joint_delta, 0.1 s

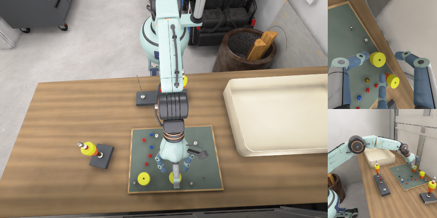R joints 0 47 51 0 35 60, 786 -4 108, 59 0 -81, 40 -87 30, 68, tips 0 -42 146, 36 21 147, -36 21 147. Torso joints 206. Base. Camera 842 -24 689, -46 -1 -89, 5 100 -4

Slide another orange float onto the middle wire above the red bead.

R501546439501515499486t500510500i495497500m505497500 B500500500
